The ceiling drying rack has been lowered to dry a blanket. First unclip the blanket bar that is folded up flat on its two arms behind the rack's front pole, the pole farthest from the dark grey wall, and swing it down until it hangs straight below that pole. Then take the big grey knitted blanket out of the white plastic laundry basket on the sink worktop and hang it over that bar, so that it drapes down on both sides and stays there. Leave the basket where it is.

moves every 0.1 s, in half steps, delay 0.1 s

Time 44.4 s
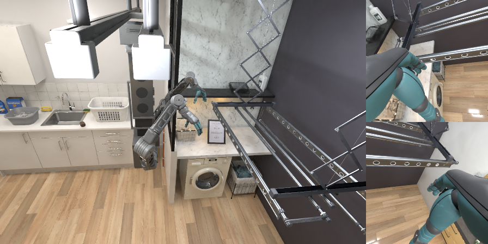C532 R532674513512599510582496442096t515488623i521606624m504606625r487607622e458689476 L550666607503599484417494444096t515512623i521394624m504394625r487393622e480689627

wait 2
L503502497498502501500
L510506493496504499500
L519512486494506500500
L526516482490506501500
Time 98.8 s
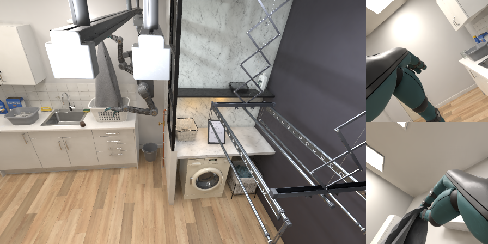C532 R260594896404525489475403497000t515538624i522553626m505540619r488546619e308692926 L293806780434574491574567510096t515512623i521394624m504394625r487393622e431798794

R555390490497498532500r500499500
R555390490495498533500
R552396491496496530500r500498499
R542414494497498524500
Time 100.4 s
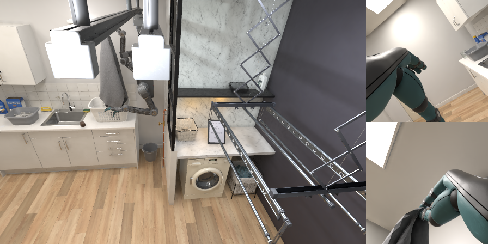C532 R278559893401494486506400501000t515538624i522553626m505540619r488543618e317675919 L293806780434574491574567510096t515512623i521394624m504394625r487393622e431798794

hold
hold
hold
hold
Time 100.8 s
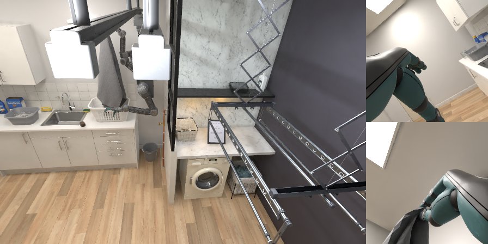C532 R278559893401494486506400501000t515538624i522553626m505540619r488543618e317675919 L293806780434574491574567510096t515512623i521394624m504394625r487393622e431798794

hold
hold
hold
hold
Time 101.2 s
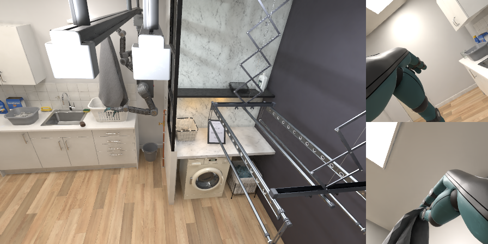C532 R278559893401494486506400501000t515538624i522553626m505540619r488543618e317675919 L293806780434574491574567510096t515512623i521394624m504394625r487393622e431798794

hold
hold
hold
hold
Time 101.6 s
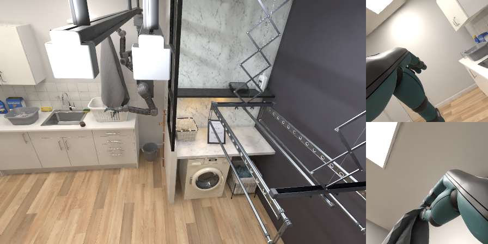C532 R278559893401494486506400501000t515538624i522553626m505540619r488543618e317675919 L293806780434574491574567510096t515512623i521394624m504394625r487393622e431798794

hold
hold
hold
hold
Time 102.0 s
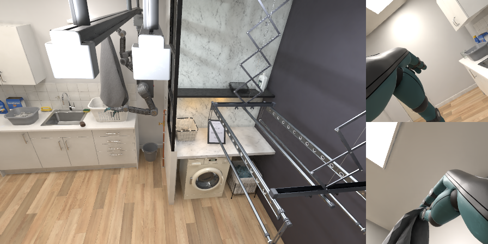C532 R278559893401494486506400501000t515538624i522553626m505540619r488543618e317675919 L293806780434574491574567510096t515512623i521394624m504394625r487393622e431798794

hold
hold
hold
hold
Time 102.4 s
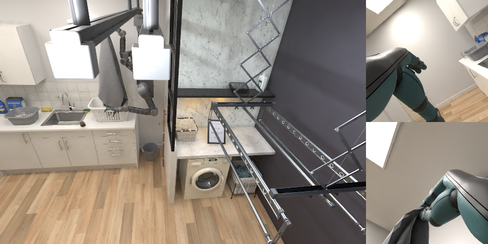C532 R278559893401494486506400501000t515538624i522553626m505540619r488543618e317675919 L293806780434574491574567510096t515512623i521394624m504394625r487393622e431798794

hold
hold
hold
hold
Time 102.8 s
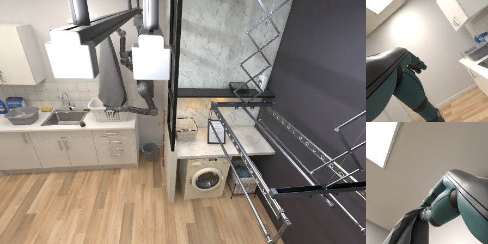C532 R278559893401494486506400501000t515538624i522553626m505540619r488543618e317675919 L293806780434574491574567510096t515512623i521394624m504394625r487393622e431798794

hold
hold
hold
hold
